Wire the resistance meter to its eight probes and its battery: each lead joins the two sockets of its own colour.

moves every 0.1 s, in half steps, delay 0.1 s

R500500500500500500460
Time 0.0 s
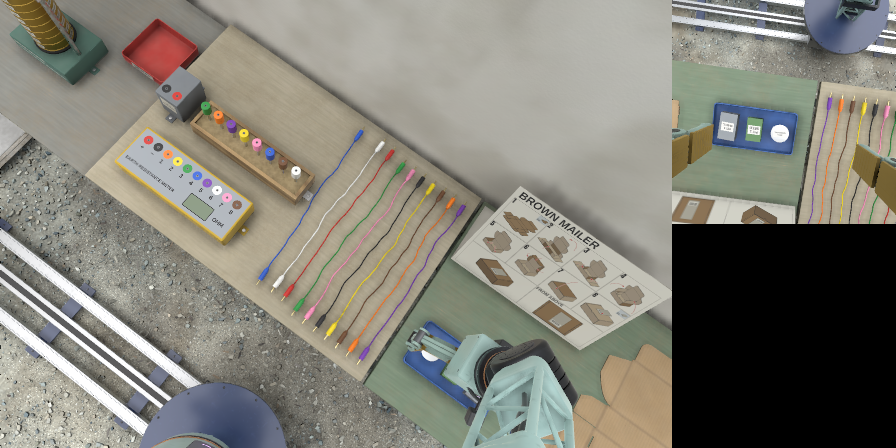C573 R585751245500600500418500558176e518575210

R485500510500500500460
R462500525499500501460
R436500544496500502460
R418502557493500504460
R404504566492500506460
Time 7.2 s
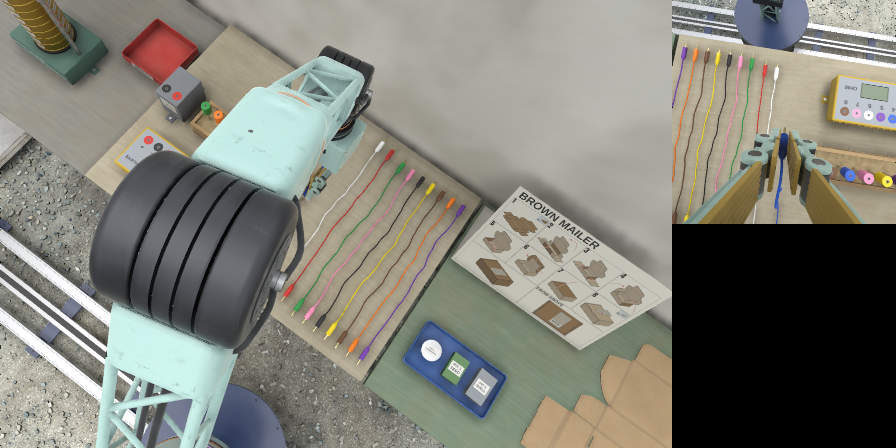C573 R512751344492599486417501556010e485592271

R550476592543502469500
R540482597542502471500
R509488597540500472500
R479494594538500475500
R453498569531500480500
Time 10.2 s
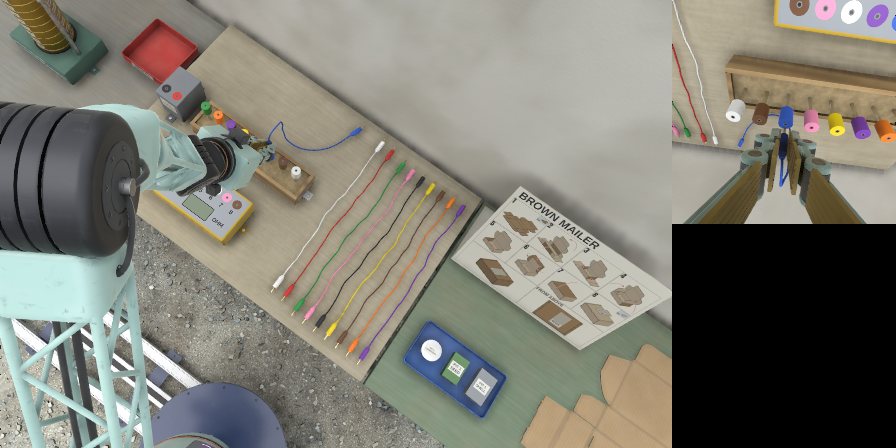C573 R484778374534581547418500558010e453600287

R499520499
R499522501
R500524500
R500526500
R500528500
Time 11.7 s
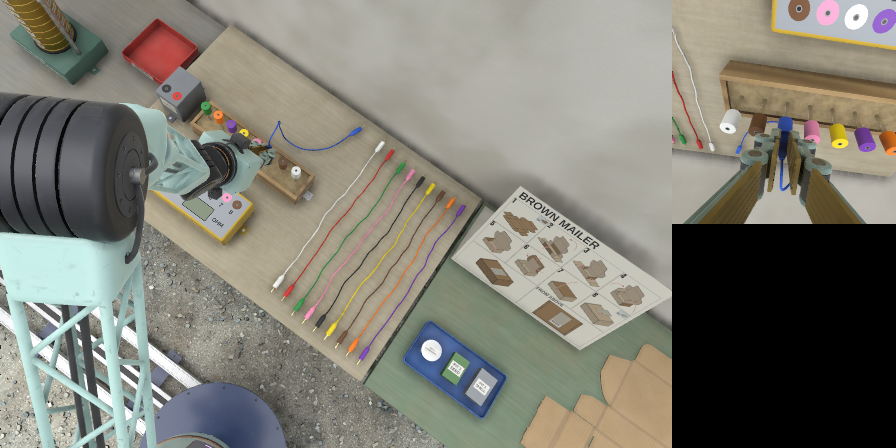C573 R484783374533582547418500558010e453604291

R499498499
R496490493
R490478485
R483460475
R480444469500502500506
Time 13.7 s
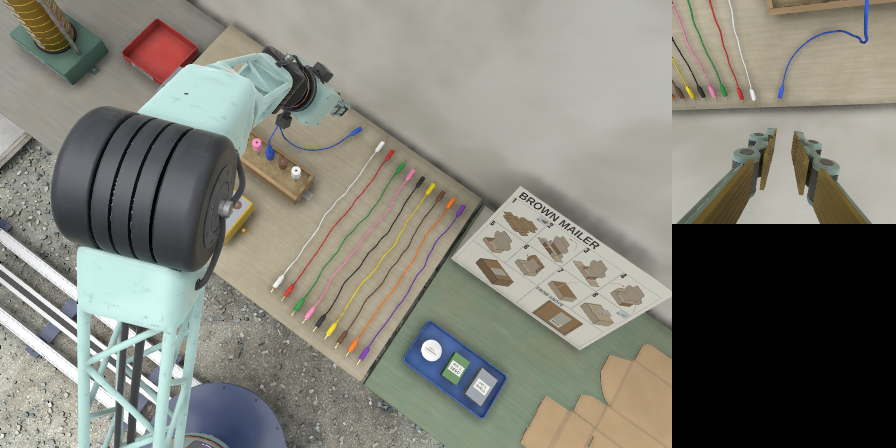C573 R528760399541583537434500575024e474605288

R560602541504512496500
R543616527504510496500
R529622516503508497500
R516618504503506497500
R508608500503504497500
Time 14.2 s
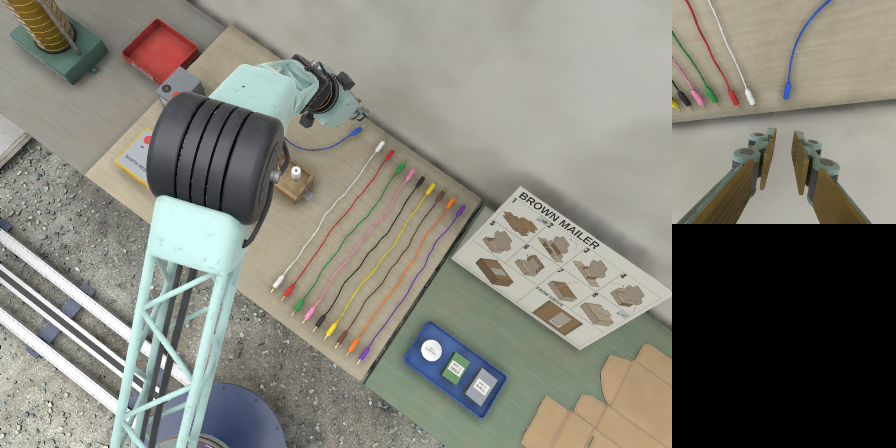C573 R542786408545583532442500581024e483628305

R503590497
R501570499
R500538497
R500514500
hold
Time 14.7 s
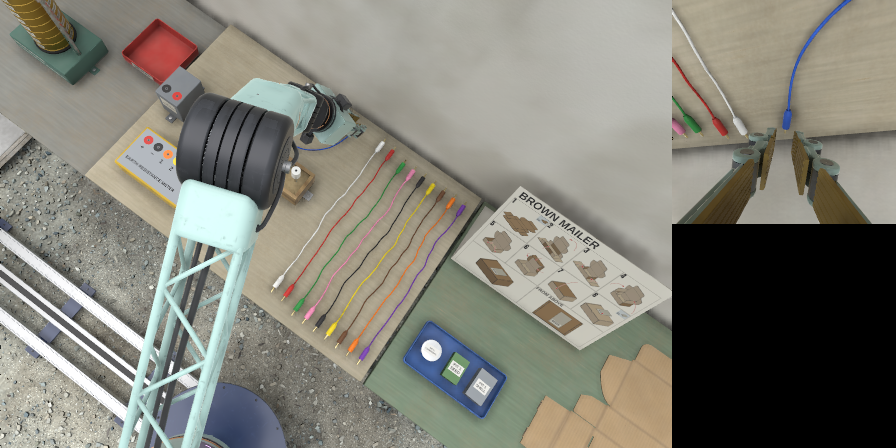C573 R544806408547582532443500582024e485642313

hold
hold
hold
R500514500500498500500
R497528500501494499500
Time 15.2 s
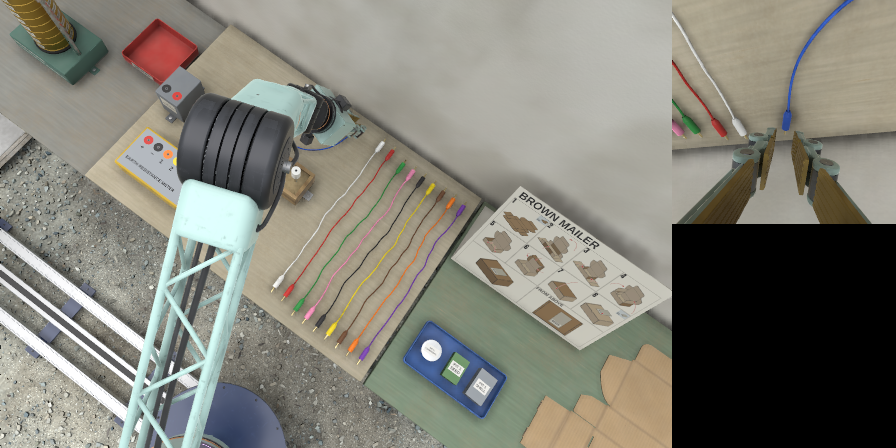C573 R544807408547582532443500582024e485642313

R499538501
R500534500
R500524500
R500518500
hold
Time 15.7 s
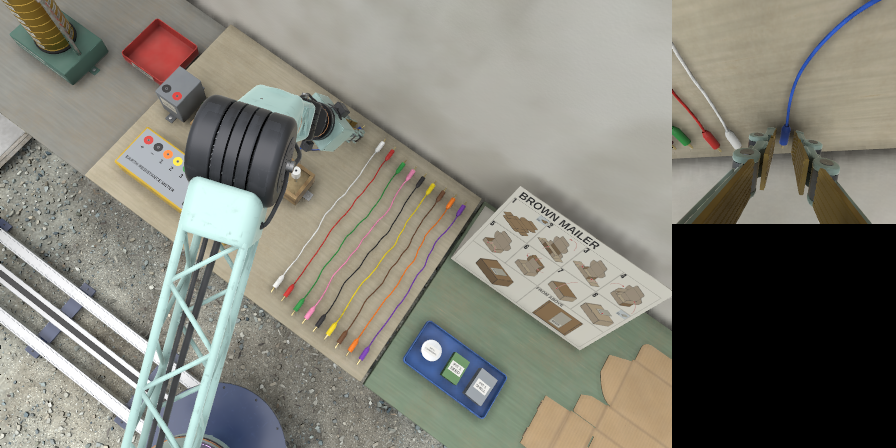C573 R544814408547582534441500581024e486647315

hold
R500498500501500501476
hold
hold
hold
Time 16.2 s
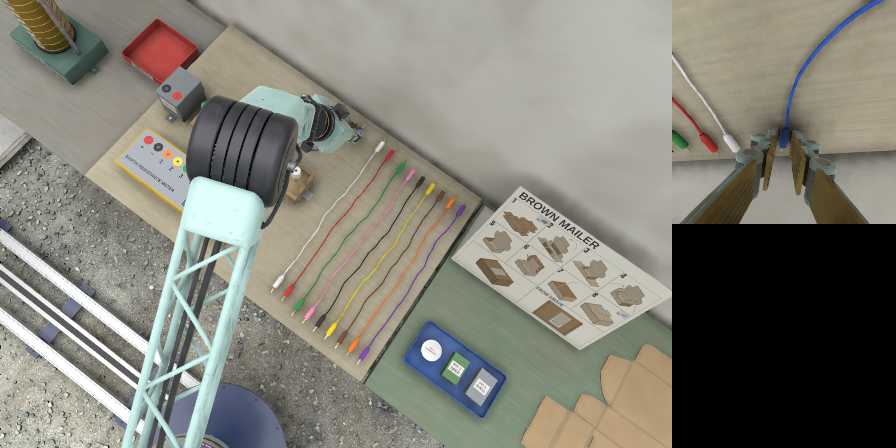C573 R544815408546582535441499581012e487648316

hold
hold
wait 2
R499472499
R497440494497498497500
R496406490490488493500
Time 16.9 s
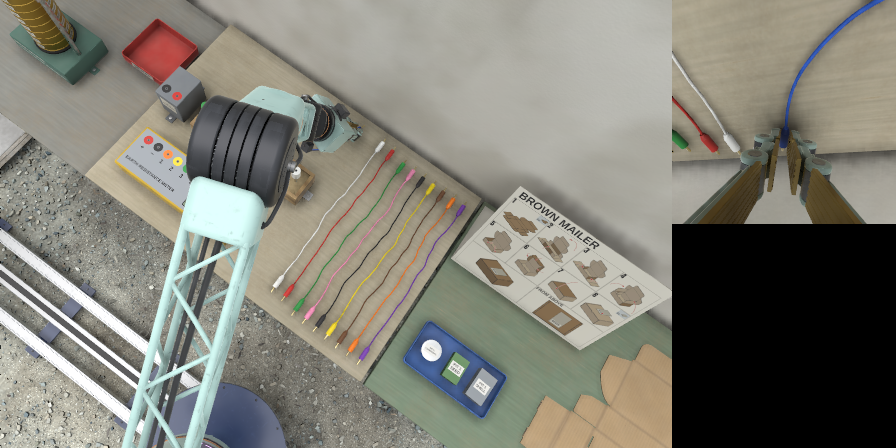C573 R544814408546581535441499581011e487647315

R494394489483480486500
R494384486477472478500
R491374486473464471500
R491374483468460467500
R485376478465456467500
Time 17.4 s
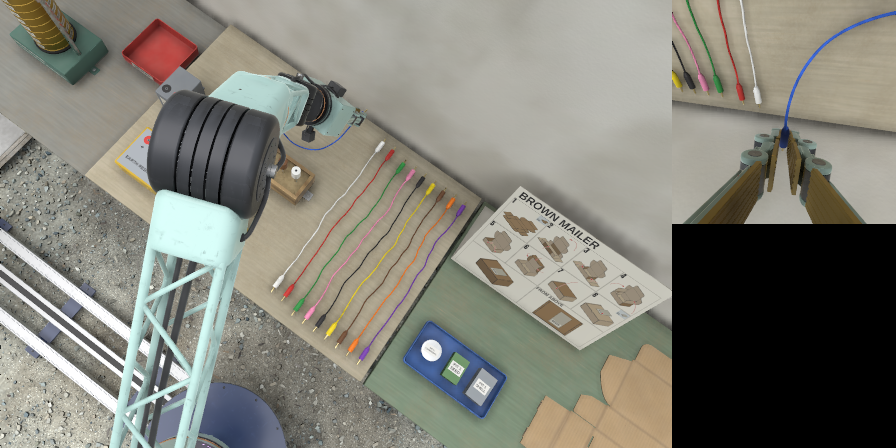C573 R542786406551579534426519565011e481627305

R471382464464452463500
R458394449461450460500
R443410432459446456500
R433428422457444456500
R426446415455444454500
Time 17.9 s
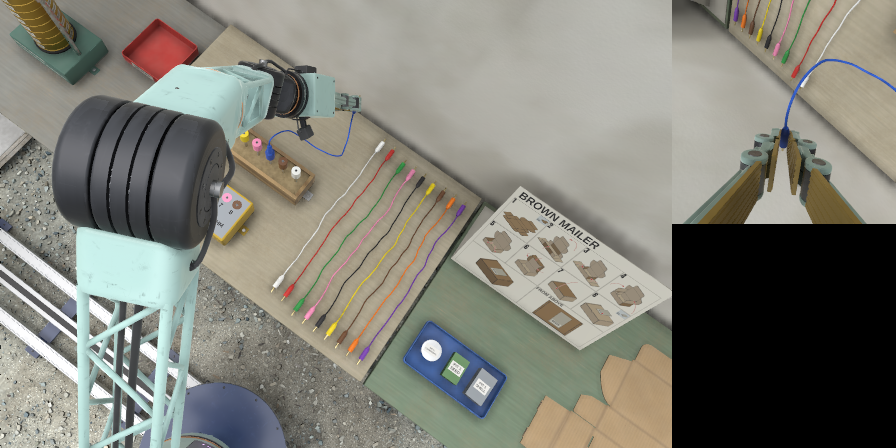C573 R533757395560571536421558517011e469606291

R423458412454444453500
R419470414454442453500
R416478417454442453500
R409484424455442454500
R402488434454442456500
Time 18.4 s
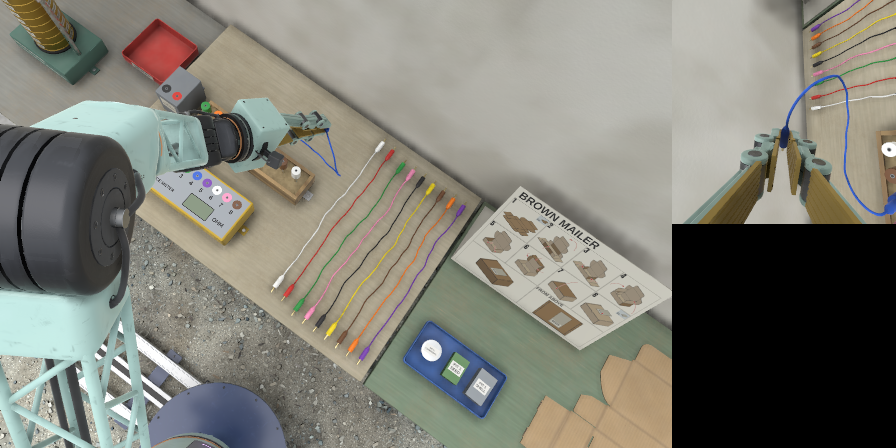C573 R512746374566560546459579455011e453592278

R394494443454442456500
R389500454455442454500
R383510466457444456500
R378516474458446457500
R375524486460448461500
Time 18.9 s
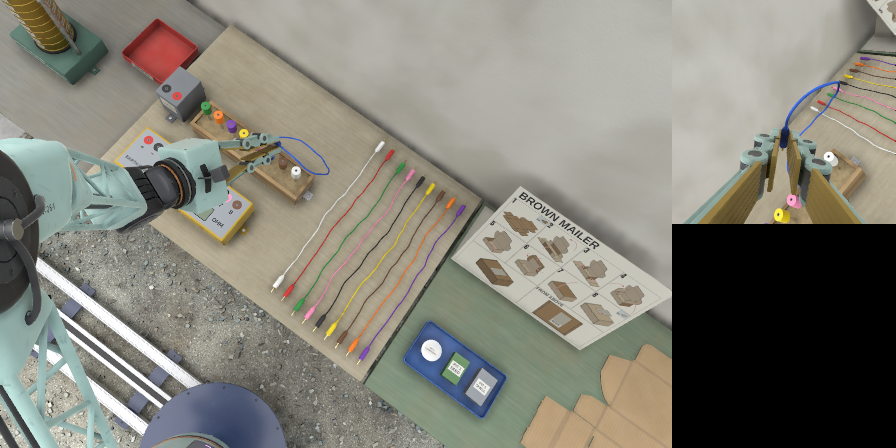C573 R485744361561554558522558422011e437587272

R374532495462448464500
R374542498465452467500
R378552500468454470500
R388568501470460474500
R404584505474464478500
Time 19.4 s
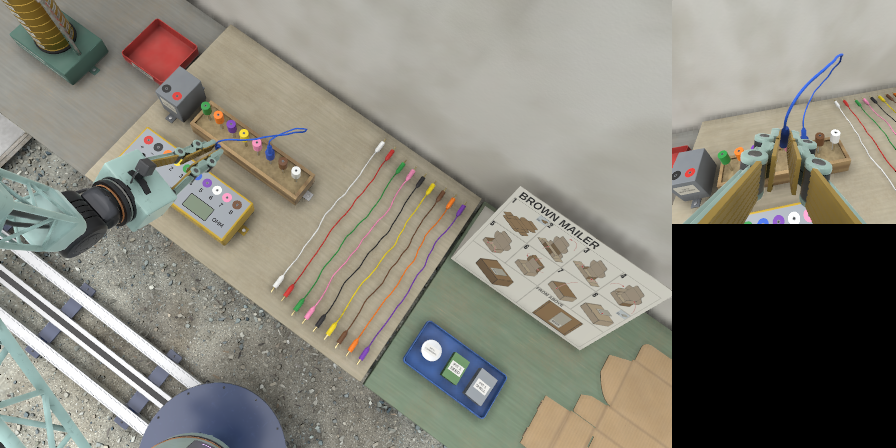C573 R453753359553555565568518429011e417593275

R429606510481474485500
R456618511490484493500
R478620509
R487610505
R494592500
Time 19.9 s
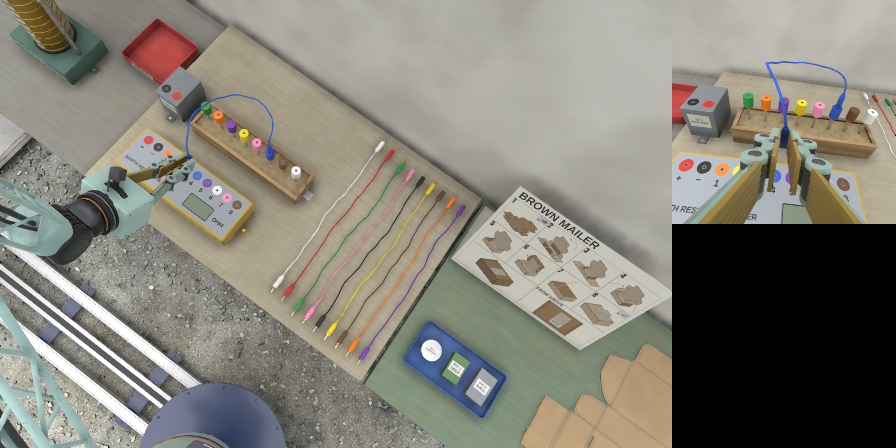C573 R436779361548557566581500441011e401613291

R499572499
R499540499
R500516500
hold
hold
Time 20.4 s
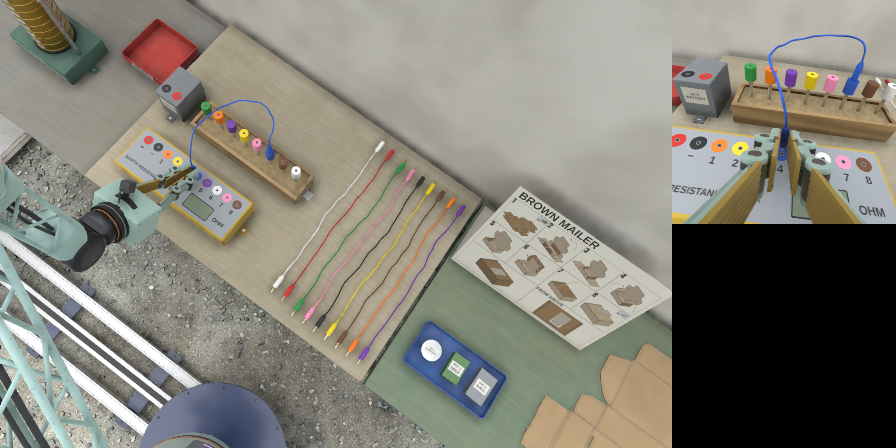C573 R435794361547557567582500442011e397627300

hold
hold
hold
hold
hold
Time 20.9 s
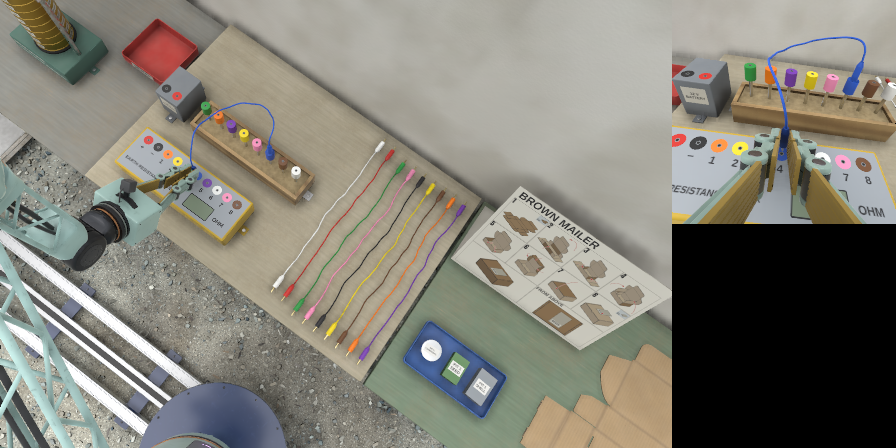C573 R436794361547558567582500442011e398627300

hold
R500506500
R500514500
R500520500
R500522500
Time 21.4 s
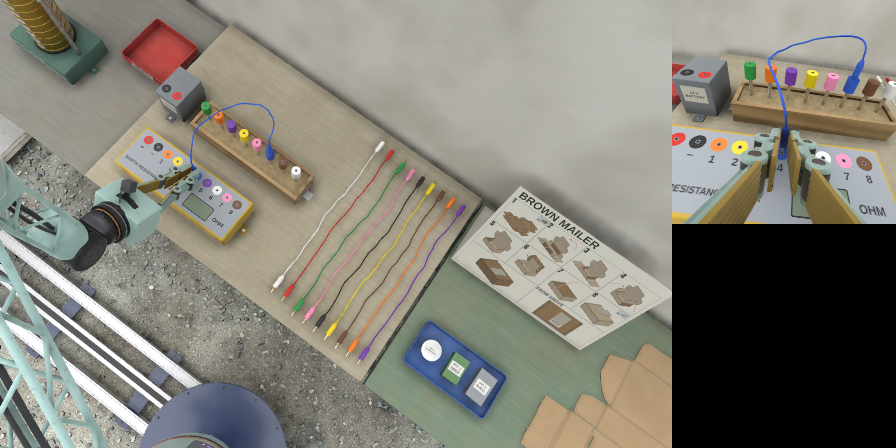C573 R436795361547558567582500442011e398628301

R500522500
R500524500
R500524500
R500526500
hold
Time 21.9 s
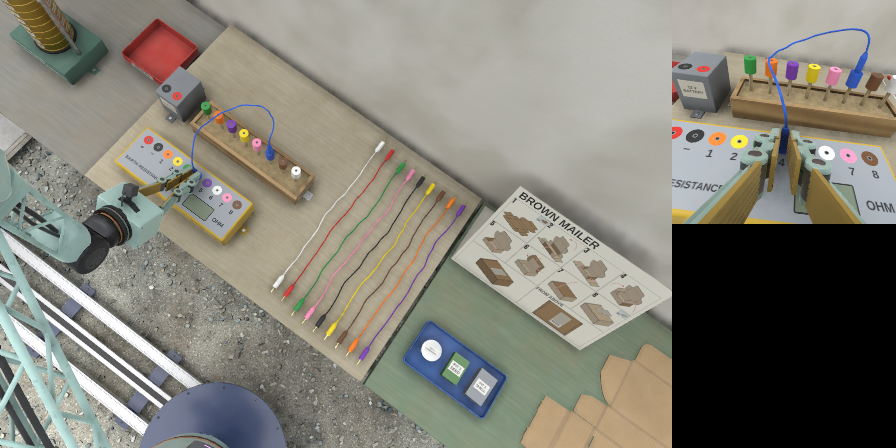C573 R435799361548556568582501442011e396633304

hold
R501506501
R501500501
R501498501
hold
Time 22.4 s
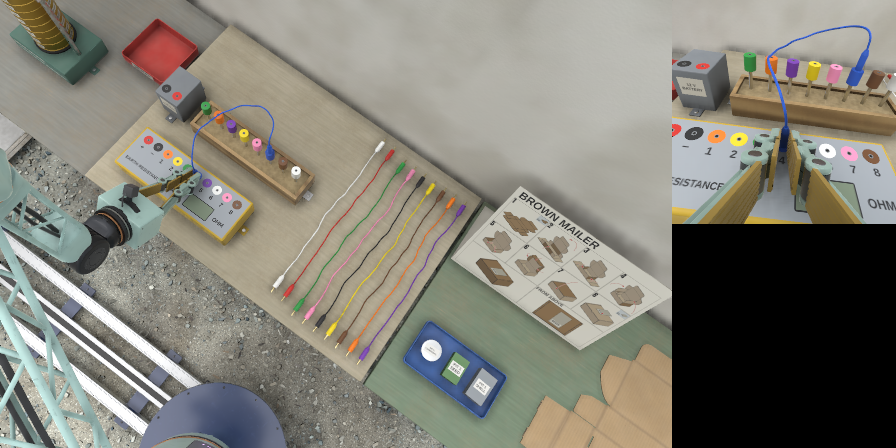C573 R435800361547557567581500442011e396633304

hold
R500500500501500499510
R500500500501500499507
hold
hold
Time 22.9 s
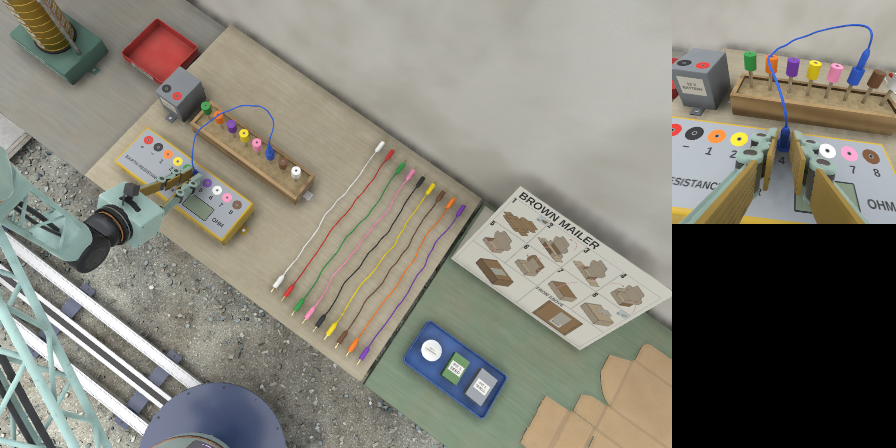C573 R435800361547558567582500442021e396633304

hold
hold
R497496494
R491488486
R481476474
R472466462
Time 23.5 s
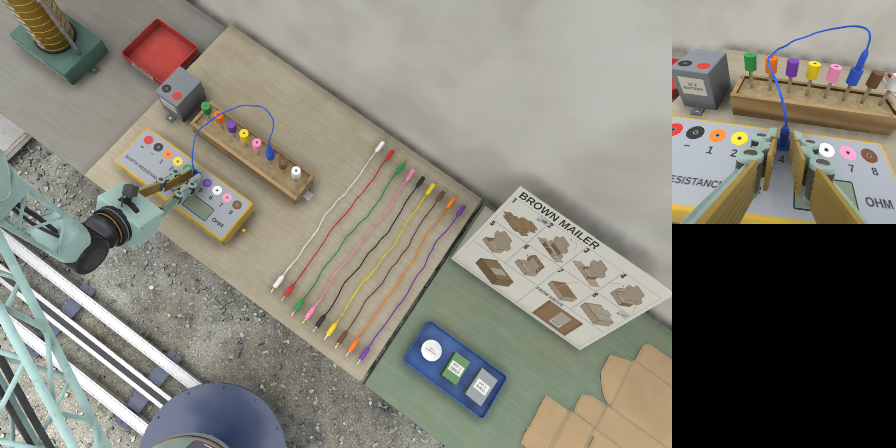C573 R435799360547558567582500442018e395632303

R469456448500508500506
R475448434500526500500
R489450434501542501500
R510462443500554503500
R526474453502558504500
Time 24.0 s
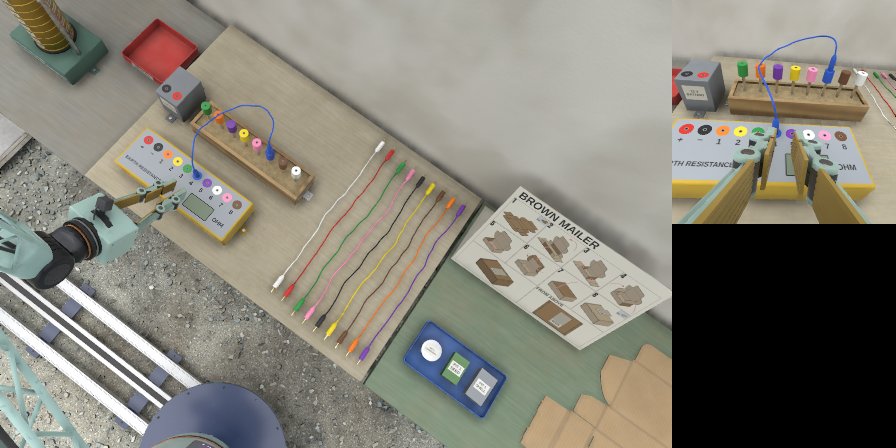C573 R429788346555558560573502431024e385621290

R536482457502564504500
R540486461500568503500
R545492468500570503500
R549494469502576504500
R555496469503582506500
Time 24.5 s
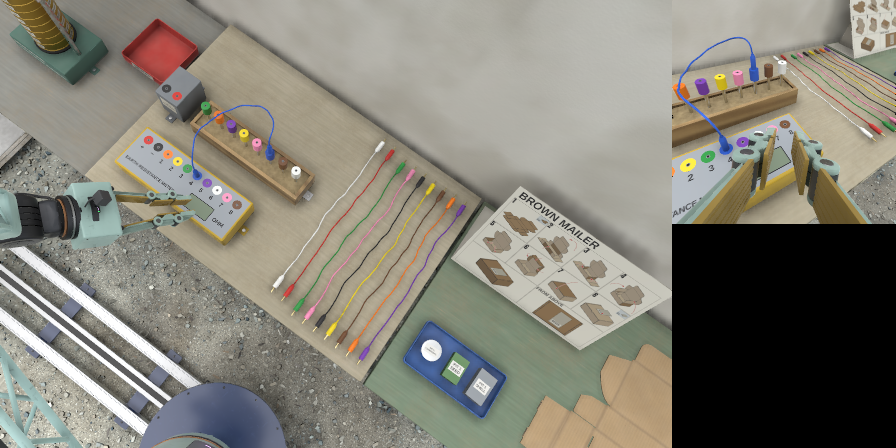C573 R438783335577560524526506404024e387618288

R560500472503586506500
R563500472503588506500
R567502473503588506500
R567502473503586506500
R567504473503582506500
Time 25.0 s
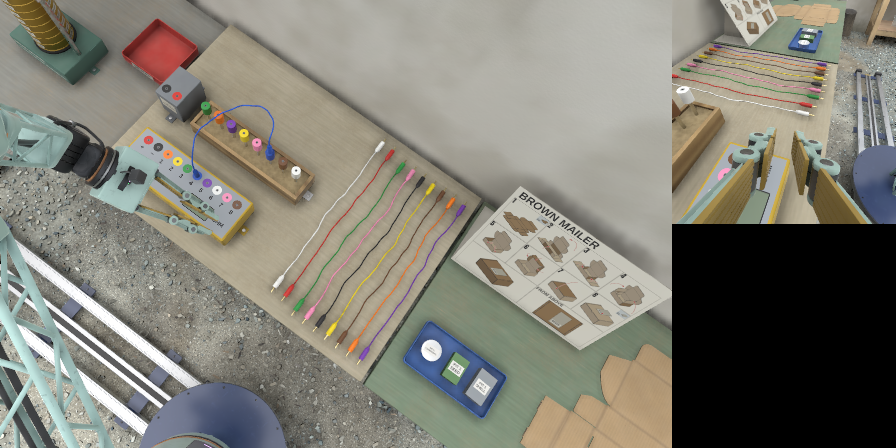C573 R452782327571564469454509412024e409623301

R566504475502580504500
R566504472502576504500
R566506472503574506500
R566508469503574506500
R566514469503572506500
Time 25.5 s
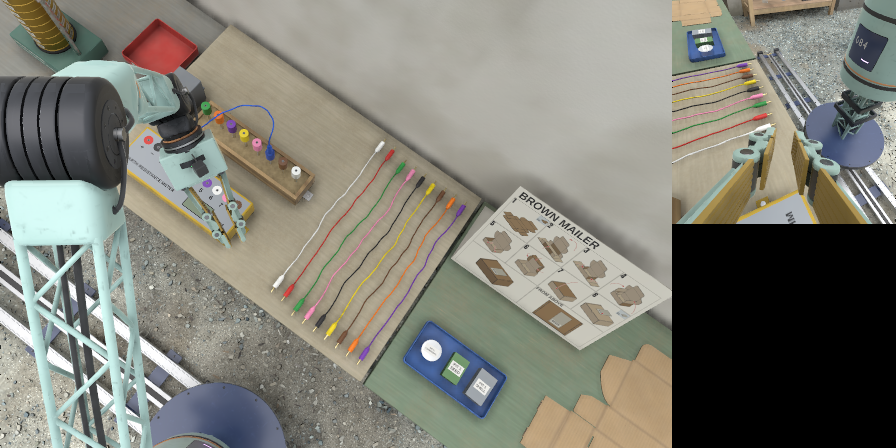C573 R469783320532568434408508463024e443627310

R563518466503568506500
R561522462503566506500
R561530462503566506500
R563538461503564506500
R560556458504562504500
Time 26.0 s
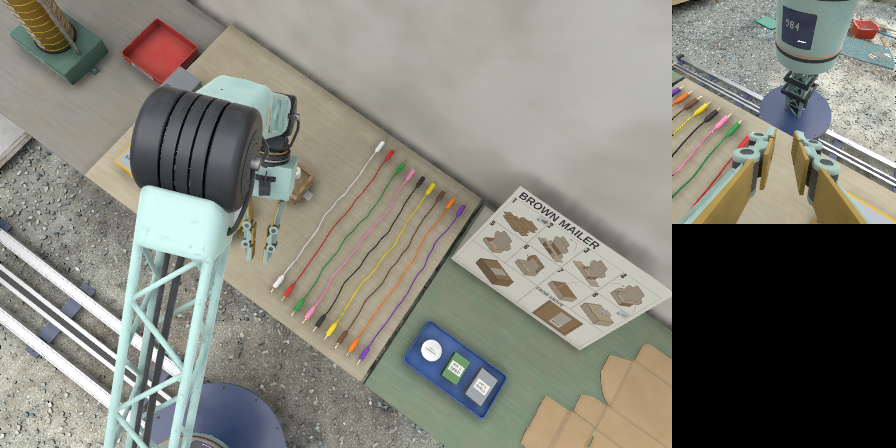C573 R485788311486570430403503523024e481630307

R554576458504556504500
R540580464503536503500
R522566477503514500500
R505538489
hold
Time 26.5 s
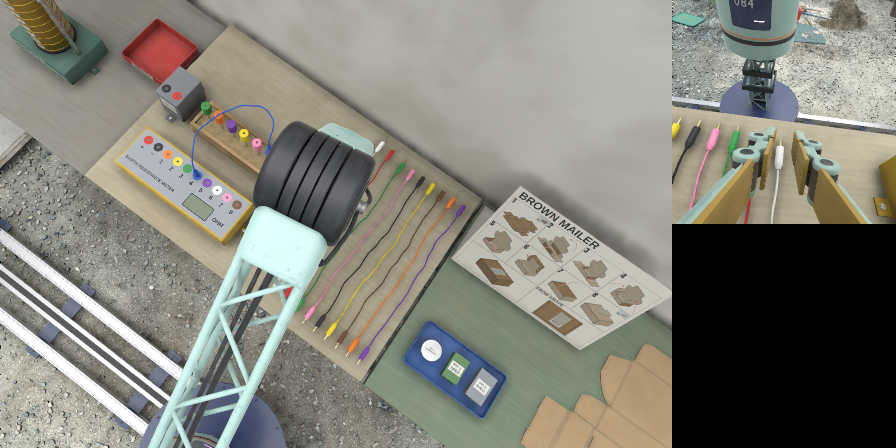C573 R496805302457570442419499559024e509640303

hold
hold
R500516503
R502530504
R500538503500498500500
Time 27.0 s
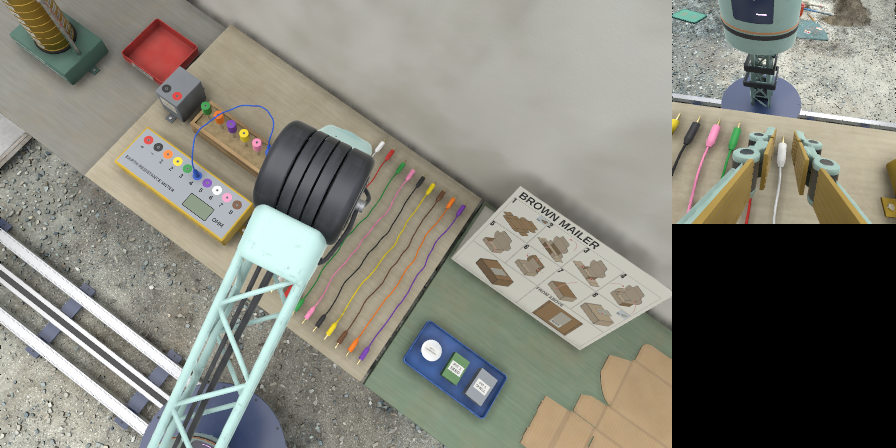C573 R496807302459571443419500558024e509641304

R500534500
R500526500
R500518500
hold
hold
